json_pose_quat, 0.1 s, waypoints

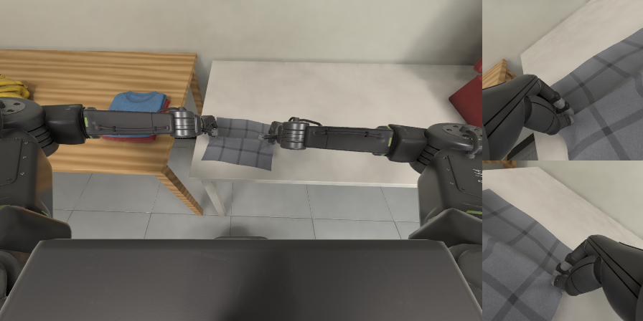R 503 -107 792, 7 17 -98, 99 -13 5, 0, tips 13 32 104, 18 41 105, 4 38 104, -11 38 102, -23 40 92. L 529 102 791, 2 -18 -98, -99 13 -5, 0, tips 13 -33 104, 19 -42 105, 3 -40 104, -10 -38 102, -23 -40 91. Base. Head 0 60. Camera 121 0 1304, 50 0 -87, 0 -100 0
{"right": {"position": [0.503, -0.107, 0.792], "rotation": [0.040, -0.745, -0.660, -0.084], "gripper": 0.000, "thumb": [0.013, 0.032, 0.104], "index": [0.018, 0.041, 0.105], "middle": [0.004, 0.038, 0.104], "ring": [-0.011, 0.038, 0.102], "little": [-0.023, 0.040, 0.092]}, "left": {"position": [0.529, 0.102, 0.791], "rotation": [0.052, 0.656, -0.749, 0.077], "gripper": 0.000, "thumb": [0.013, -0.033, 0.104], "index": [0.019, -0.042, 0.105], "middle": [0.003, -0.040, 0.104], "ring": [-0.010, -0.038, 0.102], "little": [-0.023, -0.040, 0.091]}, "base": [0.000, 0.000, 0.000], "head": [0.002, 1.048]}

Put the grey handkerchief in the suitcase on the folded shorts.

{"right": {"position": [0.502, -0.108, 0.820], "rotation": [0.037, -0.748, -0.657, -0.081], "thumb": [0.016, 0.056, 0.093], "index": [0.016, 0.027, 0.098], "middle": [0.004, 0.034, 0.102], "ring": [-0.011, 0.039, 0.102]}, "left": {"position": [0.529, 0.103, 0.819], "rotation": [0.047, 0.653, -0.752, 0.075], "thumb": [0.016, -0.057, 0.093], "index": [0.016, -0.028, 0.099], "middle": [0.004, -0.035, 0.102], "ring": [-0.010, -0.039, 0.102]}, "head": [0.000, 1.048]}
